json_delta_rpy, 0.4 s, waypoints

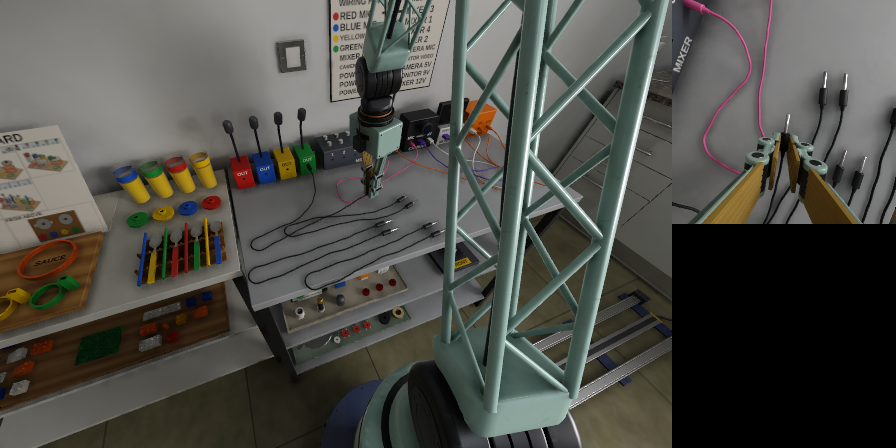R 624 -168 54, 2 -7 -100, -97 -22 0, 12. Base. Head -22 47. Camera 54 180 607, 63 -25 -74, -37 -93 0

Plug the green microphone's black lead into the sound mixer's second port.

{"arm": {"position": {"x": 14.3, "y": 1.0, "z": 35.2}, "rotation": {"roll": -0.3, "pitch": 0.2, "yaw": 16.9}, "grip": 0.00}, "base": {"forward": 0.0, "left": -0.8, "turn_left": 0.0}}
